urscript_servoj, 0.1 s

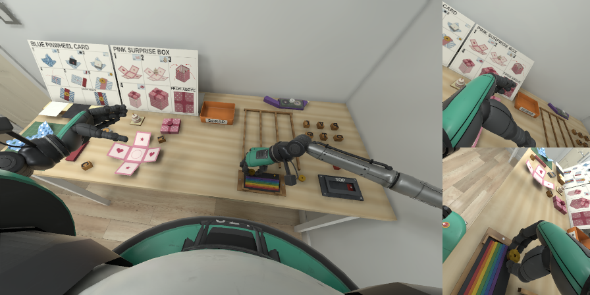R joints 43 50 -76 105 78 -45 -42, 352 -81 48, 0 -2 -100, 9 100 -2, 19, tips 15 30 124, 24 63 125, 6 65 125, -10 42 57, -22 41 51. L joints -32 14 43 130 91 -57 20, 349 321 285, 43 -84 -33, -90 -44 -4, 96, tips 15 12 123, 21 -106 124, 4 -106 125, -13 -107 122, -28 -104 102. Torso joints 373. Base. Camera 79 9 619, 55 7 -84, 12 -99 0
servoj([0.7582, 0.8760, -1.3335, 1.8273, 1.3673, -0.7819, -0.7294]) # right
rq_move(204) # right
set_thumb([0.015, 0.030, 0.124]) # right
set_index([0.024, 0.063, 0.125]) # right
set_middle([0.006, 0.065, 0.125]) # right
set_ring([-0.010, 0.042, 0.057]) # right
set_little([-0.022, 0.041, 0.051]) # right
servoj([-0.5570, 0.2358, 0.7485, 2.2713, 1.5836, -0.9887, 0.3574]) # left
rq_move(0) # left
set_thumb([0.015, 0.012, 0.123]) # left
set_index([0.021, -0.106, 0.124]) # left
set_middle([0.004, -0.106, 0.125]) # left
set_ring([-0.013, -0.107, 0.122]) # left
set_little([-0.028, -0.104, 0.102]) # left
set_torso([0.373])
set_base([0.000, 0.000, 0.0000])

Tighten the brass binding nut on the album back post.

servoj([0.4824, 0.8957, -1.1185, 1.9730, 0.8319, -0.7484, -0.0682]) # right
rq_move(244) # right
set_thumb([0.016, 0.039, 0.122]) # right
set_index([0.023, 0.058, 0.124]) # right
set_middle([0.006, 0.059, 0.123]) # right
set_ring([-0.010, 0.042, 0.056]) # right
set_little([-0.021, 0.041, 0.051]) # right
servoj([-0.5573, 0.2357, 0.7480, 2.2723, 1.5820, -0.9881, 0.3587]) # left
